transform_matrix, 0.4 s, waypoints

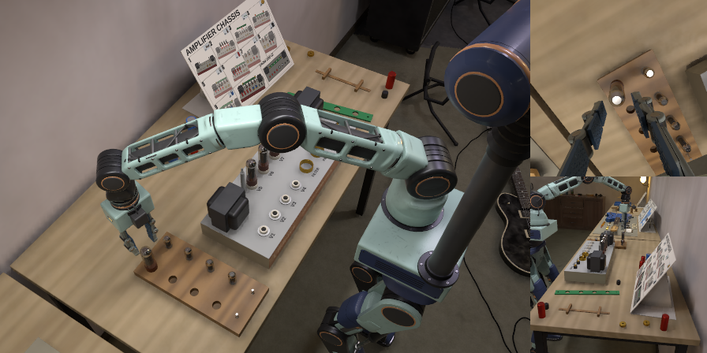R 569 386 976, -1 -1 -100, -25 -97 1, 43. Base. Camera -18 771 2040, 32 -53 -79, -86 -51 0
matrix: 0.969 -0.248 -0.006 0.569 -0.248 -0.969 -0.011 0.386 -0.003 0.012 -1.000 0.976; gripper: 0.043
base: 0.000 0.000 0.000

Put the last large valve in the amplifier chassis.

matrix: 0.969 -0.248 -0.003 0.570 -0.248 -0.969 -0.007 0.388 -0.001 0.007 -1.000 0.968; gripper: 0.051
